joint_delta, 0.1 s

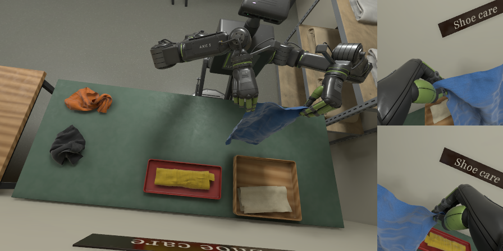R joints 121 32 -67 103 71 -87 76, 476 -38 454, 39 33 -86, 91 -1 41, 0, tips 16 42 124, 25 49 125, 6 45 124, -10 43 56, -22 42 51. L joints 126 52 -73 107 82 -77 64, 469 156 459, 40 -35 -85, -90 0 -43, 0, tips 16 -41 125, 25 -51 126, 6 -45 124, -10 -43 56, -22 -42 51. Torso joints 379. Base. Camera 766 -271 1005, -34 4 -94, -9 99 8

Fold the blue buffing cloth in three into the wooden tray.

R499502501501501500499500t505539476i493481490m498484489r500500500l501500500 L501498500500499499502500t505458476i494520490m497517488r500500500l501501501 B502549501
